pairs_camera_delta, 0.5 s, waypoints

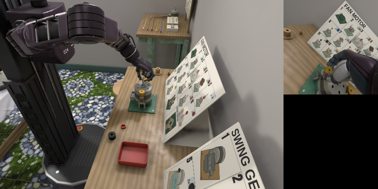R 14 -75 835, -1 78 63, 100 6 -6, 24, tips 14 20 105, 20 57 105, 6 58 105, -8 36 48, -19 35 43. Base. Camera 578, 0 -78 -63

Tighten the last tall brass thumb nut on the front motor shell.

position x=-2 y=+1 z=-1 rotation rx=+0.5 ry=-38.0 rz=-30.5 grip=+6 thumb thumb_x=-1 thumb_y=-2 thumb_z=+0 index index_x=+0 index_y=+4 index_z=+0 middle middle_x=+0 middle_y=+3 middle_z=+0 ring ring_x=+0 ring_y=-1 ring_z=+3 little little_x=+1 little_y=-2 little_z=+5 | base forward=+0 left=+0 turn_left=+0.0
